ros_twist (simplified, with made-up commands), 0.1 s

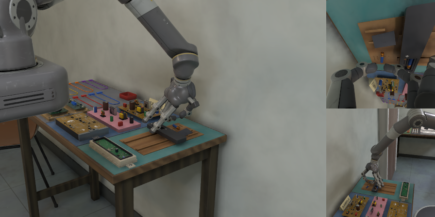R 717 224 50, 20 33 -92, -97 18 -14, 14, tips 0 -20 158, 30 125 157, 0 17 160, -30 125 156. Base. Camera -115 -719 521, 59 74 -33, 78 -62 1

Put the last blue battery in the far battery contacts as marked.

twist: {linear: {x: 0.004, y: 0.001, z: -0.032}, angular: {x: -0.15, y: 0.37, z: 0.04}}
gripper: {position: 0.014}
thumb: {thumb_x: 0.000, thumb_y: 0.000, thumb_z: 0.000}
index: {index_x: 0.000, index_y: 0.000, index_z: 0.000}
middle: {middle_x: 0.000, middle_y: 0.000, middle_z: 0.000}
ring: {ring_x: 0.000, ring_y: 0.000, ring_z: 0.000}
cmd_vel: {linear: {x: 0.000, y: 0.000}, angular: {z: 0.00}}
